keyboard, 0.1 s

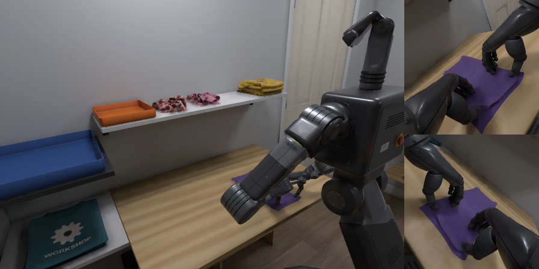R 414 695 963, -19 98 -4, -78 -13 61, 35, tips 18 21 124, 21 71 126, 4 71 125, -13 71 121, -28 73 109. L 316 695 910, 12 98 16, 17 14 -98, 34, tips 18 -21 124, 21 -70 125, 4 -71 125, -12 -71 121, -28 -73 109. Base. Camera 1493, -2 35 94, 100 5 0

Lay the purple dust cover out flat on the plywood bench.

R> s1 x1 thumb 2 11 -1 index 0 -3 0 middle 1 -1 0 ring 0 -3 0 little 0 -3 0 L> z14
